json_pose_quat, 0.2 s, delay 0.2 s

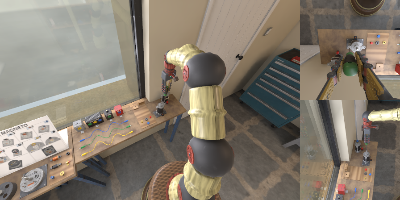R 662 -113 297, 0 0 -100, -29 96 0, 31. Camera 54 172 952, 63 -16 -76, -24 -97 0
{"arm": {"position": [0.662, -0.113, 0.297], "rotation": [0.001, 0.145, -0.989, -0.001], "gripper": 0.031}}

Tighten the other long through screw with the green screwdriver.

{"arm": {"position": [0.662, -0.116, 0.298], "rotation": [0.002, 0.584, -0.811, -0.001], "gripper": 0.018}}
